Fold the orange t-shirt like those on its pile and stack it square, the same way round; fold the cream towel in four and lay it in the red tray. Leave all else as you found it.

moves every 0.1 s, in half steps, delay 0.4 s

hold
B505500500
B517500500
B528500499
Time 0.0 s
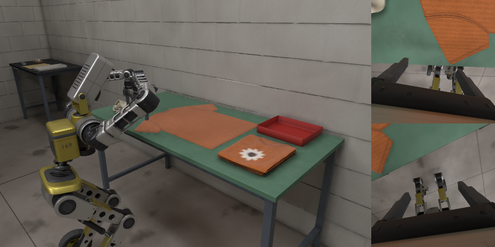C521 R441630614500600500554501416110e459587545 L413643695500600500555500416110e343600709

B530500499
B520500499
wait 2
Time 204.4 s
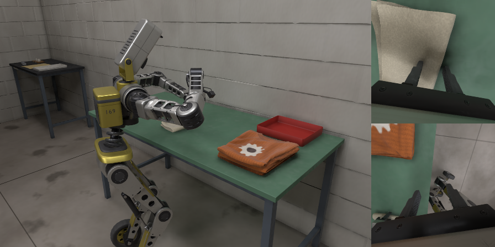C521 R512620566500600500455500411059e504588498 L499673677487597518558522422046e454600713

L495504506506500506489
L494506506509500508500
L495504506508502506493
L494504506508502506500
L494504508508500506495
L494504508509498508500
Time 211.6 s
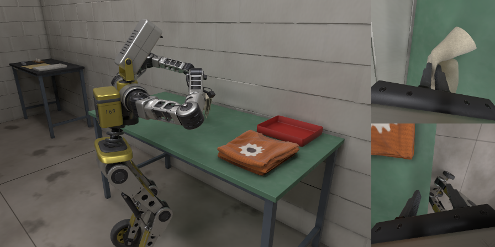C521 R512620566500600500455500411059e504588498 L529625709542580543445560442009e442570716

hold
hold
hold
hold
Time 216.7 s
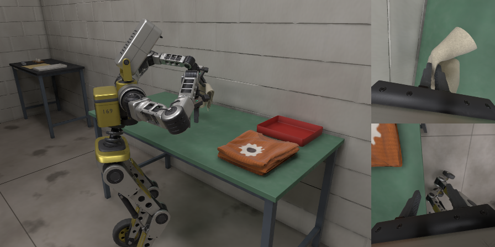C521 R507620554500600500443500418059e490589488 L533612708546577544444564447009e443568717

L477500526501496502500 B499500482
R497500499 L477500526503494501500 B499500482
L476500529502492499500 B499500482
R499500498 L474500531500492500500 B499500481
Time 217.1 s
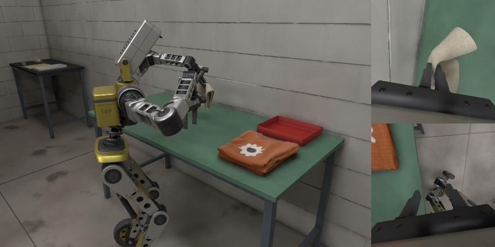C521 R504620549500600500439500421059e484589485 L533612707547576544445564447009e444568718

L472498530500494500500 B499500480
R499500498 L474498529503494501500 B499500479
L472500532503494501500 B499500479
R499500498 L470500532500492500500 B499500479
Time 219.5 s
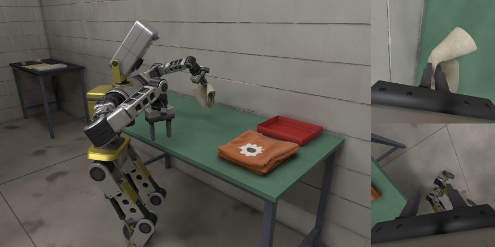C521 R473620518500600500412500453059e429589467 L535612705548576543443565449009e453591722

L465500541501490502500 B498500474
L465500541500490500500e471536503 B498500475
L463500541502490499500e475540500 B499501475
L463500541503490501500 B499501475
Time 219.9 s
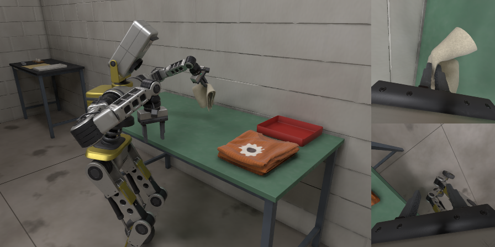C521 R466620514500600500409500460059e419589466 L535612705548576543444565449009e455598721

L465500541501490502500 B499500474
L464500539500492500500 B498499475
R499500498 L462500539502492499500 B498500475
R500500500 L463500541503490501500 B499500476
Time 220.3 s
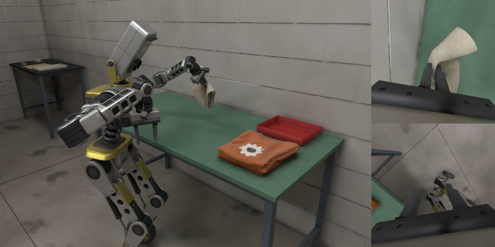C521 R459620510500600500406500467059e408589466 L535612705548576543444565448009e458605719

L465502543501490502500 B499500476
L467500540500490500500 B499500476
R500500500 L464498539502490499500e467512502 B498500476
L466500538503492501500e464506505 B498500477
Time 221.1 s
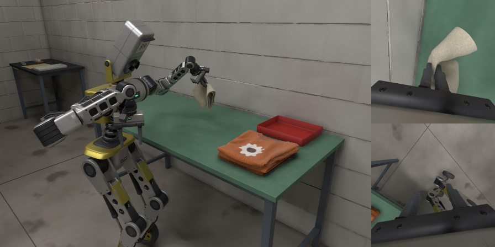C521 R445620505500600500402500481059e387589469 L535612705547576544444564448009e462615712

L468498537502490499500 B499500479
L469500535503492501500 B498500479
L469500533503494501500 B498500480
R503500501 L470498532500492500500 B499500480
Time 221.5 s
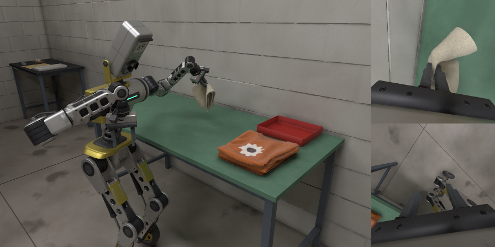C521 R438620503500600500401500488059e379589471 L535612706547577543444564448009e462617710

L473498534500492500500 B499500481
R502500499500498500500 L472500532501492502500 B499500481
R500500500 L470500532502492499500 B499500482
L472500530502494499500 B499500483
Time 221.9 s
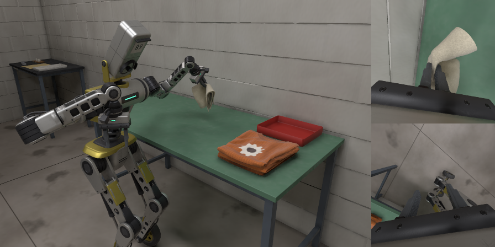C521 R432620502500600500400500494059e371589474 L534612706547576544444565448009e462620707

R504500501 L476500529500494500500 B499500483
L476500529500494500500 B499500484
L475500527503494501500 B499500484
R502500499 L475500527503494501500 B499500485
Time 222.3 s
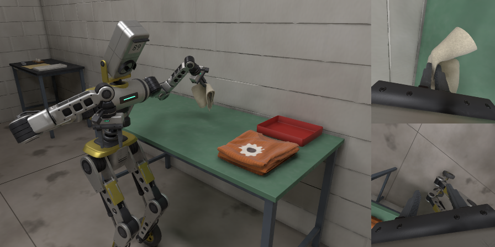C521 R426620501500600500400500498059e364589476 L534612707547576544444565448009e463621704

L477498526500494500500 B499500486
R503500501500498500500 L479500526500494500500 B499500487
R503500501 L480500523 B500500487
L481500521502496499500 B500500488
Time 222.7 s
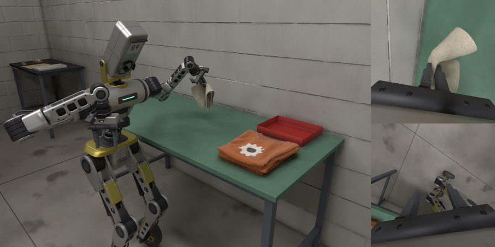C521 R422620501500600500400500503059e358589479 L533612707547577544444564448009e462623702

R502502499 L481500519502496499500 B499500489
R502500499 L481498519500496500500 B499500490
R502500499 L483500520500496500500 B499500490
L486500517501496502500 B500500491
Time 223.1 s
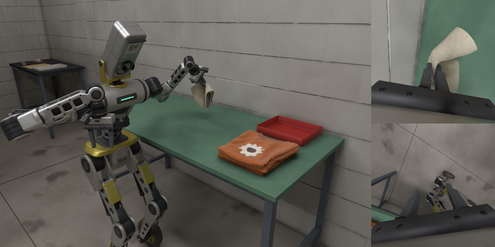C521 R418620501500600500400500506059e353589481 L533612708547577544444564447009e462624700

R503500501 L486500515503496501500 B500500491
R503500501500498500500 L486500515 B500500492
L488500514500498500500 B499500493
R502500499 L487498512500498500500 B499500495
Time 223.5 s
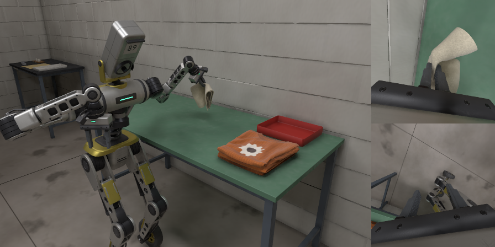C521 R415620501500600500400500509059e350589483 L533612708547577544445564447009e462624699

R504500501 L489500512500498500500e497506497 B500500495
L490500509502498499500 B500500496
R504500499 L494500508502498499500 B500500497
R502500499500498500500 L494498506 B500500498
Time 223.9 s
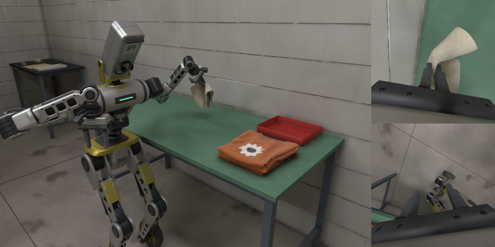C521 R413620501500600500401500511059e347589484 L532612709546577545445564447009e461625697

L495498506 B500500498
R503500501 L497500503500500500500
R503500501 L497500503
L497500503
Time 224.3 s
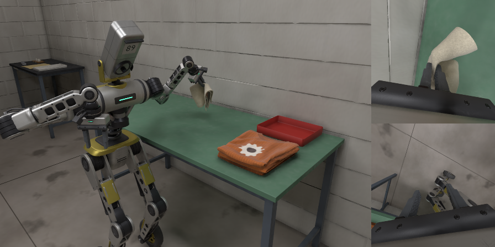C521 R413620501500600500401500512059e347589484 L531612710546576545446565446009e461626696

R502500499 L497500503
hold
hold
hold
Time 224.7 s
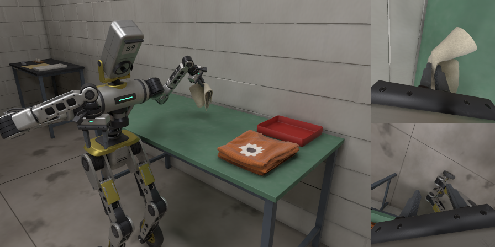C521 R413620501500600500401500511059e347589484 L531612710546576545446564446009e461626696

hold
hold
hold
hold
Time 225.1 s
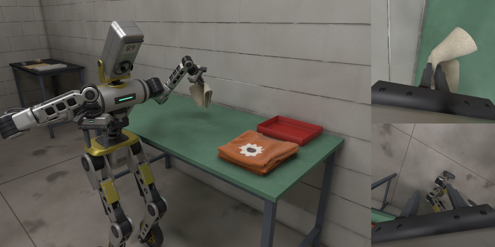C521 R414620501500600500401500511059e347589484 L530612710546576545446564446009e461626696

hold
hold
hold
B502500500
B509500499
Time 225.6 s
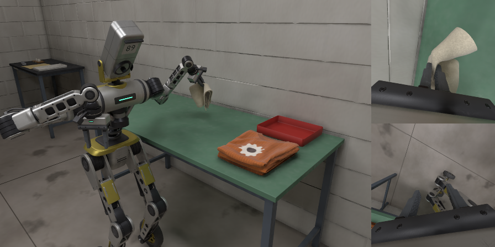C521 R414620501500600500401500511059e347589484 L530612710546577545446564446009e461626696

B519500498
B530500497
B539500496
B547500496
B554500495
B560499494
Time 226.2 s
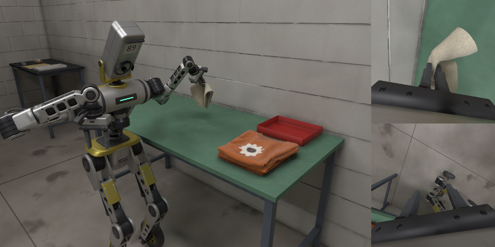C521 R416620498500600500401500511059e350589482 L533612708546577545446564446009e463626693

B565499494
B567500494
B569500493
B569500493
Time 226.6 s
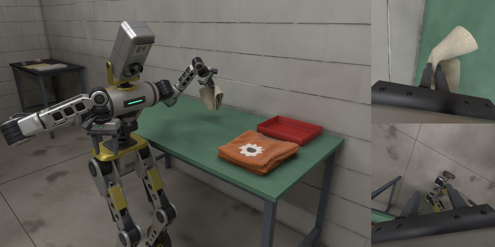C521 R428620484500600500401500513059e361589468 L548612692547577544445564447009e478626679

B567499494
B563499494
B559500494
B553500495
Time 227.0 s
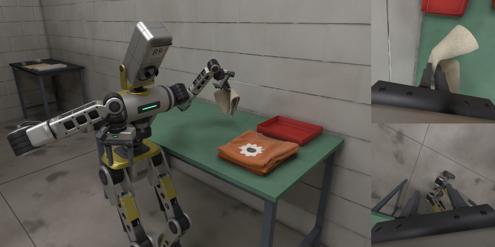C521 R445620463500600500401500515059e378589448 L569612668548577543444564448009e499626656

B546500496
B537500496
B528500497
B519500498
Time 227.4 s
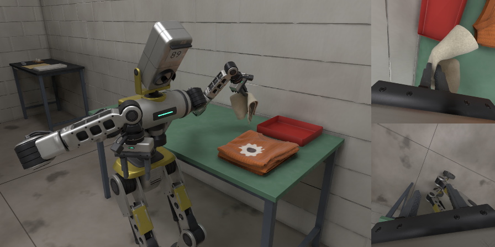C521 R462620442500600500401500516059e395589429 L590612645548576542443564449009e519626634

hold
hold
hold
hold
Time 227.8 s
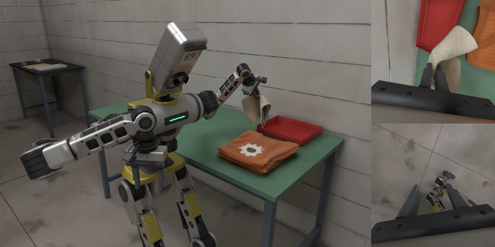C521 R472620429500600501402500518059e404589417 L602612630549576542442564450009e531626621

hold
hold
hold
hold
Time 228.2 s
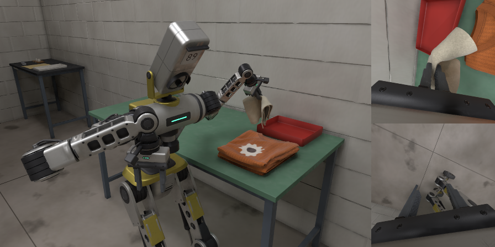C521 R472620428500600500402500518059e405589415 L603612629549576542442564450009e532626619

hold
L522500510502500499500
L545500522
L554502525504498499500
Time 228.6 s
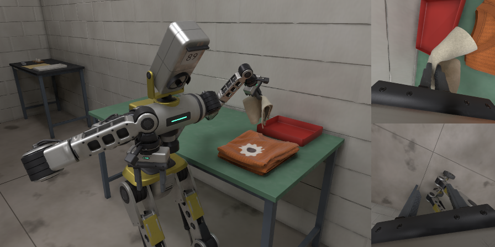C521 R473620427500600500402500518059e405589415 L603612629549576542442564450009e532626619

L552504525
L552502525503498497500e527490500
L552504524e529492497
L552506524503500497500e527490498
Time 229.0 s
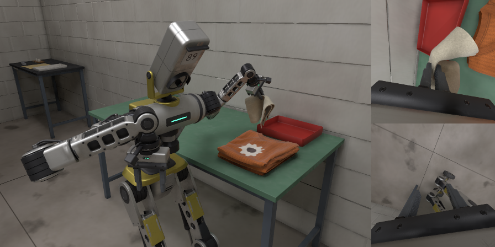C521 R473620427500600500402500518059e405589415 L608612631549576542443565450009e534624620

L552506524503498497500
L551506522503498497500
L551508522
L549508522504500499500
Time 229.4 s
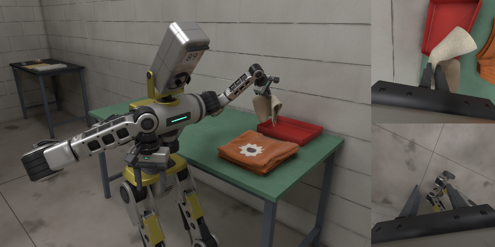C521 R473620427500600500402500518059e405589415 L619613636549575544444566449009e540621620

L549508522503498497500
L549510522503500497500e529492493
L549512522503502497500
L548514520503502497500
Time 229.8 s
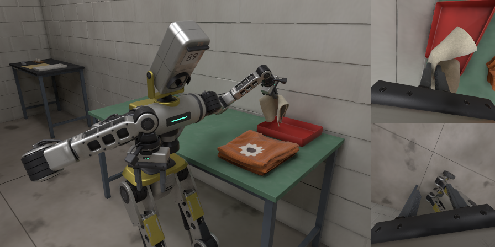C521 R473620427500600500402500518059e405589415 L630615641549574546446567449009e546618620

L548518520
L548520520505502496500
L548522520
L548524520
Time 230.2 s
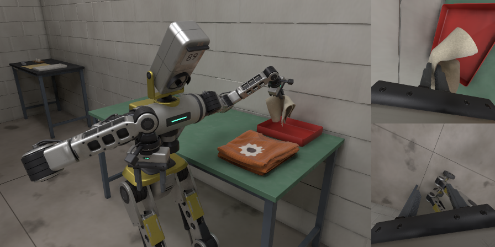C521 R473620427500600500402500518059e405589415 L641617646550573547447568450009e552616618

L548524518503502497500
L548526518e533492483
L543526518503502497500
L528516510
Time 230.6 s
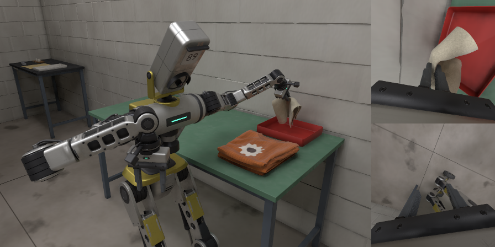C521 R473620427500600500402500518059e405589415 L651622650551571548447570452009e558613617

L509504503501500497500
hold
hold
hold
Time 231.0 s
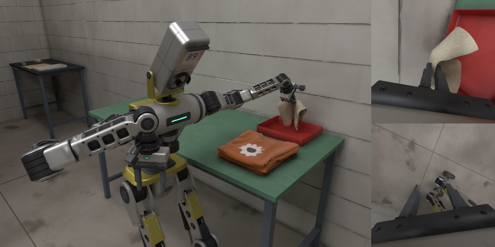C521 R473620427500600500402500518059e405589415 L662628655552570548448571453009e565610613

hold
hold
hold
hold
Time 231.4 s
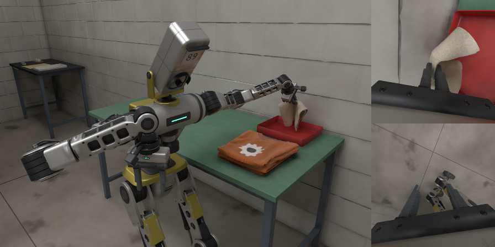C521 R473620427500600500402500518059e405589415 L663628655553570548449572453009e566610613

hold
hold
hold
hold
